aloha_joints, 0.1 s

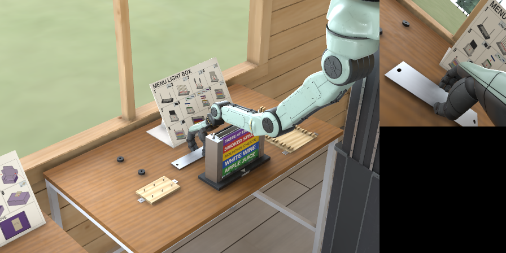R joints 87 33 45 6 -45 -11, 152 -680 23, -1 6 -100, 19 -98 -6, 40, tips 20 28 148, 31 87 150, 8 87 149, -13 49 71. Torso joints 822. Base. Camera 1203 994 1344, -44 -73 -52, -86 52 -1
[1.515, 0.575, 0.788, 0.109, -0.788, -0.195, 0.35, 0.020, 0.028, 0.148, 0.031, 0.087, 0.150, 0.008, 0.087, 0.149, -0.013, 0.049, 0.071, 0.822, 0.000, 0.000, 0.000]

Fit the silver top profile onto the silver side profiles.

[1.516, 0.568, 0.793, 0.110, -0.784, -0.199, 0.22, 0.022, 0.053, 0.141, 0.030, 0.075, 0.147, 0.008, 0.074, 0.145, -0.013, 0.050, 0.069, 0.822, 0.000, 0.000, 0.000]
